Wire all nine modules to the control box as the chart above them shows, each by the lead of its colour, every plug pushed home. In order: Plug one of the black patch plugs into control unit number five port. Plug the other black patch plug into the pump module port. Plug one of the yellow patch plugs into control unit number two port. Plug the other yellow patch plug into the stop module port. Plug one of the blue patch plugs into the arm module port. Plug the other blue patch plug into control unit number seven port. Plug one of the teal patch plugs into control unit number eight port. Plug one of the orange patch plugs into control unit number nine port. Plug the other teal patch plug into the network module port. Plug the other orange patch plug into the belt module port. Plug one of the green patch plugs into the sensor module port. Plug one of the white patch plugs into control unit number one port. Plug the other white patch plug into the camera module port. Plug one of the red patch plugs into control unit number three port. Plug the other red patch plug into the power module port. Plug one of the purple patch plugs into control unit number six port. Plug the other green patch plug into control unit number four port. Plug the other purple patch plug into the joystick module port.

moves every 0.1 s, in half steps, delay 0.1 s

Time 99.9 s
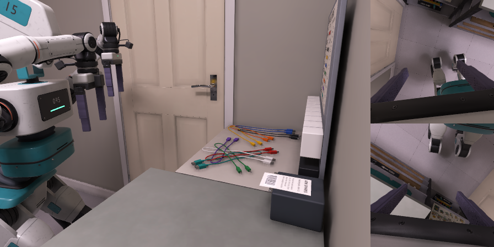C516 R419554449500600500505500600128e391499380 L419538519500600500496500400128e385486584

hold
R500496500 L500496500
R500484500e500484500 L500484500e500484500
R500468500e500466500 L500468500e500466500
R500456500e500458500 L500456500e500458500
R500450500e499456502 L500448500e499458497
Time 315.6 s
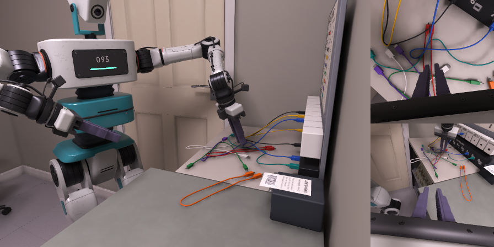C516 R445557421570554547556499417019e330488383 L553586476537592513532500405013e528493535

L507506503
hold
hold
L502508501500502506500
L504514502497504512500
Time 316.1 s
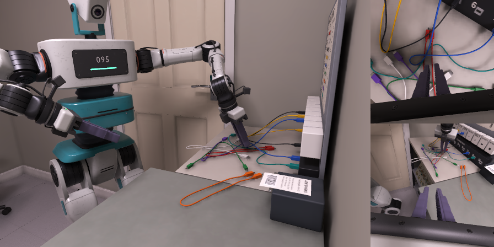C516 R445557421570554547556500417019e330488383 L557589477540591513531500405013e528497537

L506516502496502514500
L507516503496502514500
L506514502495504513500
L506514502495502511500
L504518502497502507500
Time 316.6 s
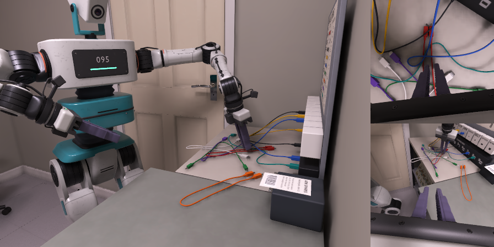C516 R445557421570554547556500417019e330488383 L558593478528596508527500404013e528499540

L504522502498500506500
L504514502
hold
L498500499
L498500499500500500487
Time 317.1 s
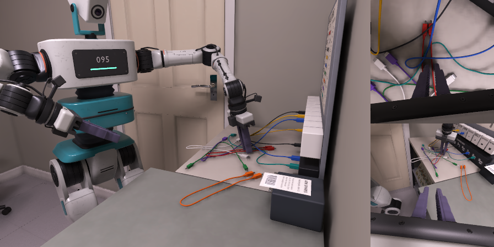C516 R445557421570554547556500417019e330488383 L559596478525597507527500404013e528500540

hold
hold
hold
hold
hold
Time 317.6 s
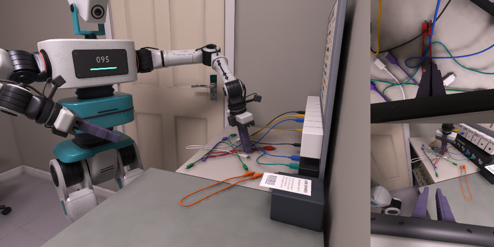C516 R445557421570554547556500417019e330488383 L559596478525597507527500404003e528500540

L493490497502500496500
L483480493501500492500
L475480492502500490500
L470486489504500491500
L464490487504498491500e501490477
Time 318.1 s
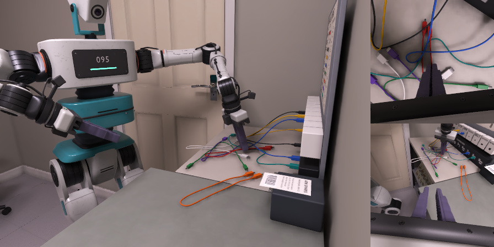C516 R445557421570554547556500417019e330488383 L555593476531595508527500404003e528499540

L460492486503496493500e501488472
L460492486503498493500
L460492486503498493500
L460492486503498493500
L466494488502498494500
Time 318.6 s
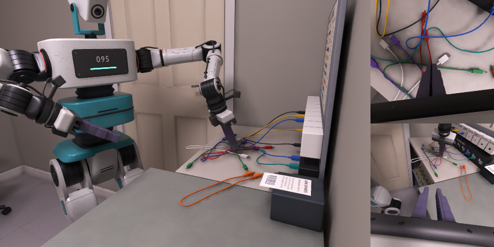C516 R445557421570554547556500417019e330488383 L544591473538592512530500404003e528497533

L479498493502498496500
L493500497
hold
hold
L498492499501500498500
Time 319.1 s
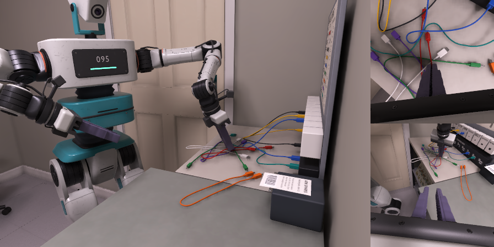C516 R445557421570554547556500417019e330488383 L540590471540591513530500405003e528497529

L496484500502500496500
L493474497500500494500
L491464496504500491500
L493448497505498489500e494470482
L493436495505498487500
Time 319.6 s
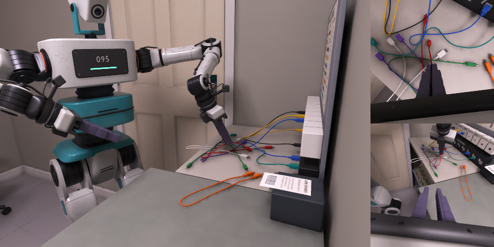C516 R445557421570554547556500417019e330488383 L538583471545588515530500405003e528495527

L496430494506496485500
L494432489506494485500
L491438481505492487500
L486448472504492491500
L478462465503492493500e482476445
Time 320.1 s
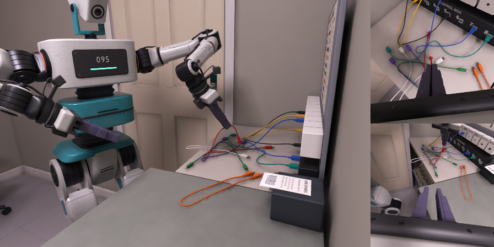C516 R445557421570554547556500417019e330488383 L536565467555581521535500406003e526486520

L471476460502490494500
L471490462501492498500
L475500468500494500500
L482502475500496500500
L487500484500496500500
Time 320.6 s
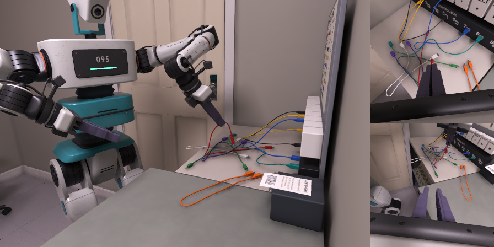C516 R445557421570554547556500417019e330488383 L529561457556579526542500409003e521484506

L492500492
hold
hold
hold
hold
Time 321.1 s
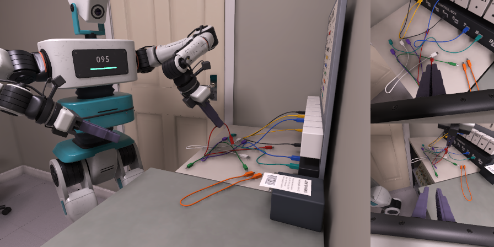C516 R445557421570554547556500417019e330488383 L528561456555579527543500410003e520484503

hold
hold
hold
hold
hold
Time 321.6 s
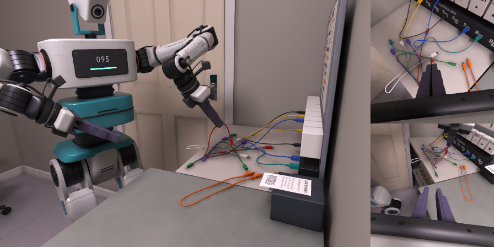C516 R445557421570554547556500417019e330488383 L528561456555579527543500410003e520484503

hold
hold
L489520489499492502500
L479542478497484503500
L474552474498482504500
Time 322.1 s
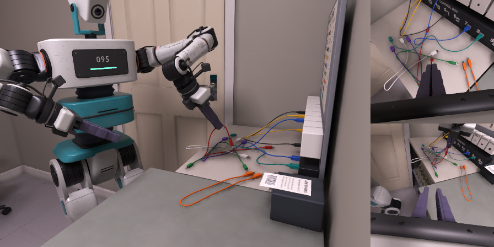C516 R445557421570554547556500417019e330488383 L526564455553579529547500412003e519485501

L473552476496482505500
L475544477492486508500
L479536478491490511500e496514490
L481532479490494513500e501512498
L481530479488494514500
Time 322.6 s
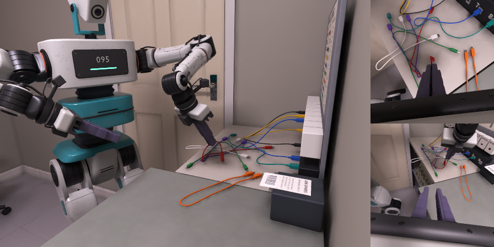C516 R445557421570554547556500417019e330488383 L519576448543584532559500419003e516494493

L482530482488494514500
L485530483489494515500
L488528486490496513500
L489526489491498511500
L491524490489498511500
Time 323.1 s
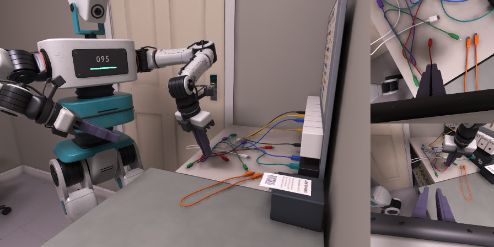C516 R445557421570554547556500417019e330488383 L515584443530592525563500422003e518499494

L491524490489498511500
L490526492491498511500
L492526492491498511500
L493524491491498511500
L493522491492498510500
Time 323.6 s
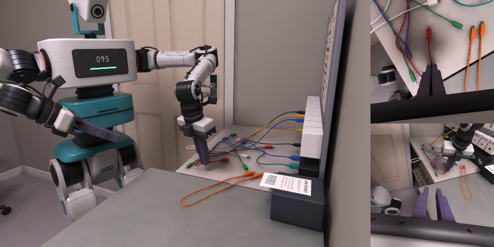C516 R445557421570554547556500417019e330488383 L512592441518597516565500424003e521504499

L495514496
L498504499497500501500
hold
hold
L500500500500500500540
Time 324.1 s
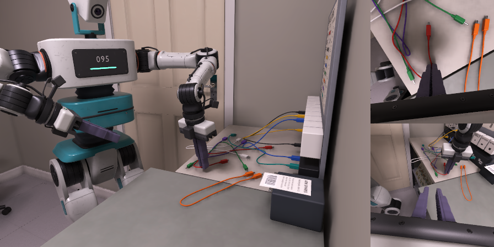C516 R445557421570554547556500417019e330488383 L512593440516598513565500424003e521505500

L500500500500500500540
L500500500500500500540
L500500500500500500540
L500500500500500500525
hold
L500496500
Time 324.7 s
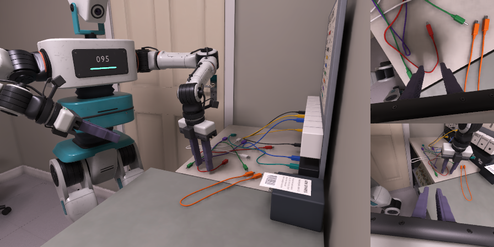C516 R445557421570554547556500417019e330488383 L512593440516598513565500424044e521505500

L503476499503502497500e499482493
L503452499507504494500e494468489
L503444499507504494500e494468489
L503452499505504493500e494472493
L502472501
